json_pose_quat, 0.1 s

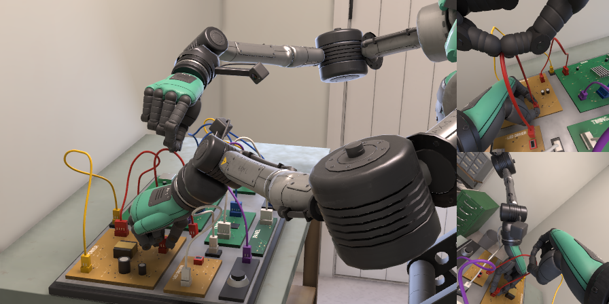R 508 135 193, 12 48 -87, -8 88 47, 0, tips 17 40 108, 19 53 109, 7 45 63, -11 43 56, -22 42 51. L 526 131 47, 8 -39 -92, -99 -12 -3, 1, tips 15 -34 124, 16 -55 126, 6 -45 63, -10 -43 56, -22 -42 51. Base. Camera 183 1012 514, 25 -91 -32, -97 -26 0
{"right": {"position": [0.508, 0.135, 0.193], "rotation": [0.068, -0.026, 0.967, 0.245], "gripper": 0.000, "thumb": [0.017, 0.040, 0.108], "index": [0.019, 0.053, 0.109], "middle": [0.007, 0.045, 0.063], "ring": [-0.011, 0.043, 0.056], "little": [-0.022, 0.042, 0.051]}, "left": {"position": [0.526, 0.131, 0.047], "rotation": [0.123, 0.731, -0.650, 0.165], "gripper": 0.001, "thumb": [0.015, -0.034, 0.124], "index": [0.016, -0.055, 0.126], "middle": [0.006, -0.045, 0.063], "ring": [-0.010, -0.043, 0.056], "little": [-0.022, -0.042, 0.051]}, "base": [0.000, 0.000, 0.000]}

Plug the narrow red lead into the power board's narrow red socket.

{"right": {"position": [0.509, 0.135, 0.193], "thumb": [0.019, 0.050, 0.102], "index": [0.020, 0.045, 0.104], "ring": [-0.011, 0.042, 0.056]}, "left": {"position": [0.526, 0.134, 0.048], "rotation": [0.123, 0.733, -0.649, 0.162], "gripper": 0.002, "thumb": [0.015, -0.033, 0.124], "index": [0.016, -0.056, 0.126]}}
